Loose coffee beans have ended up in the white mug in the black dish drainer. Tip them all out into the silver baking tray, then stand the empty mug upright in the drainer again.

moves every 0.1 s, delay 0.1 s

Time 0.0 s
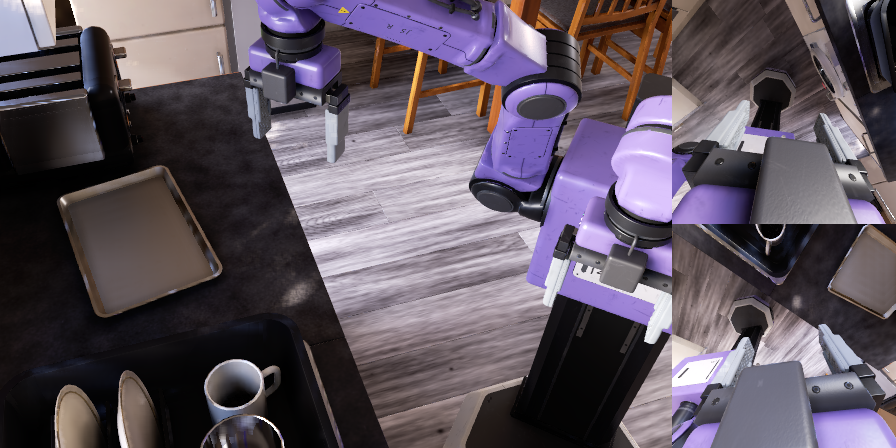C544 R489634419500600500411500546094e563617430 L571648362500600500411500546094e647621384

hold
R500501498
R498507491497498499500
R495519478492495498500
R491533462486492497500
R487547448481489497500
R483558437477488498500
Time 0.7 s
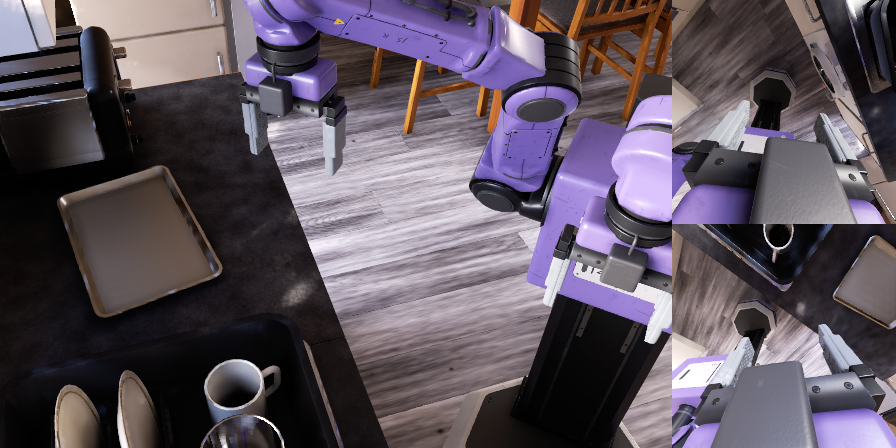C544 R488639413502600494410504542094e563618429 L571648362500600500411500546094e647621384

R479568431474489500500e492513480 L500500500
R475575432473491503500e492514479
R472580438474494507500e492515478
R470581449478498510500e493516478
R470579463483501513500e494517478
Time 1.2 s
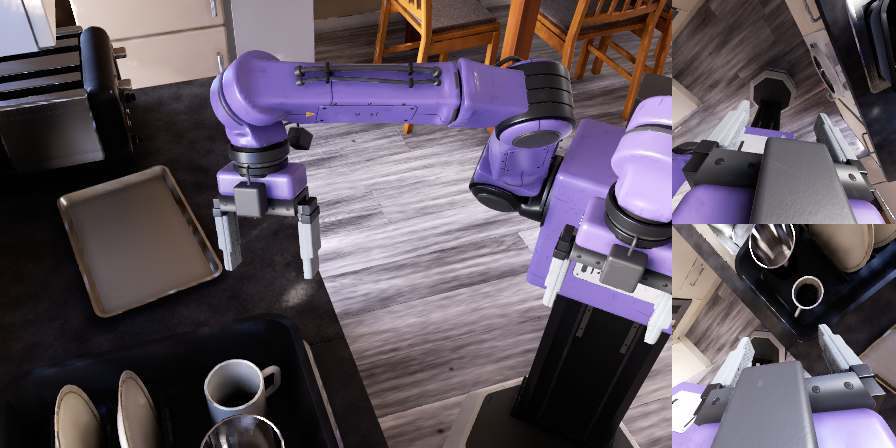C544 R480665388505592462405516525094e560623421 L571648362500600500411500546094e647621384

R471574477488504514500e495516481
R475566490493505514500e496515483
R481553498497505512500e498512487
R487537502499504509500
R493521502
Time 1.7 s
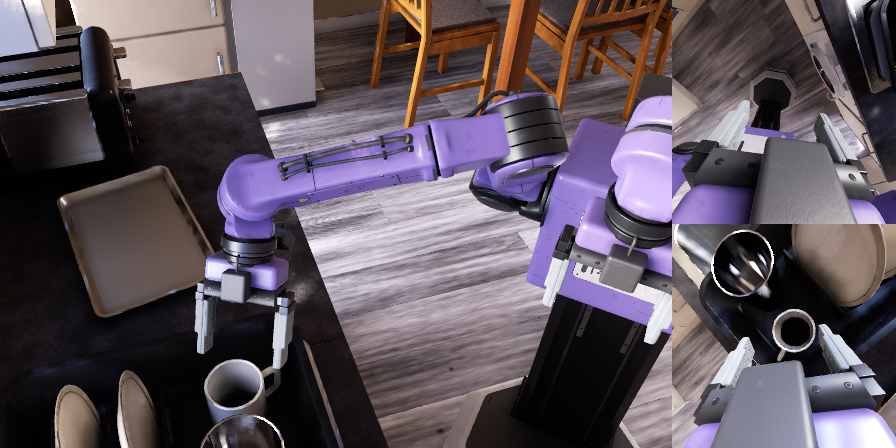C544 R469692378490585448404504526094e557629414 L571648362500600500411500546094e647621384

hold
hold
hold
hold
R498506498
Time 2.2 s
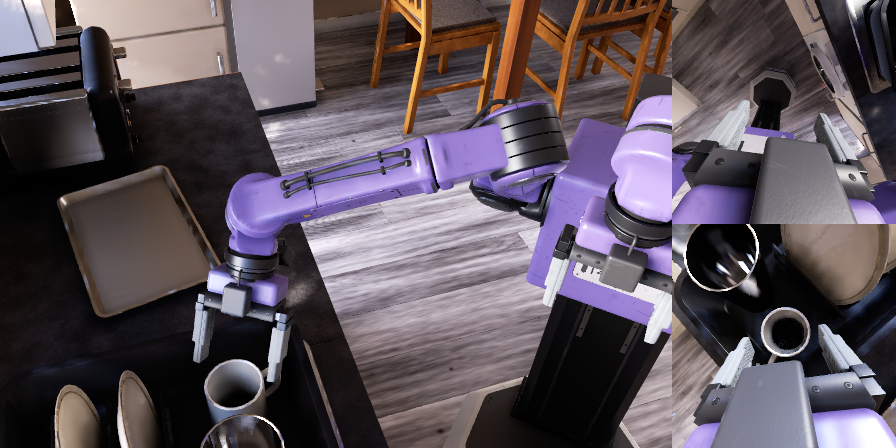C544 R468697379485584448404500528094e557630413 L571648362500600500411500546094e647621384

R497514494
R496526489
R495535485
R495538484e488517487
R495536485e489517487
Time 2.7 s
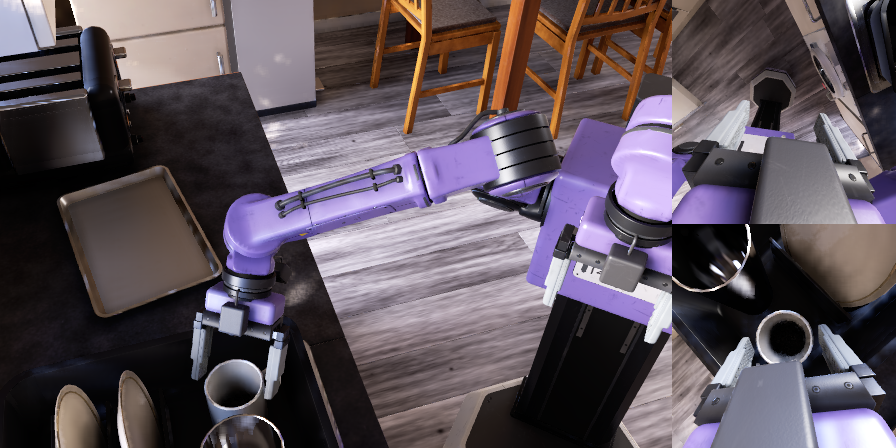C544 R466705375485584448404500528094e555632411 L571648362500600500411500546094e647621384

R497528489
R498519492
R499510496
hold
hold
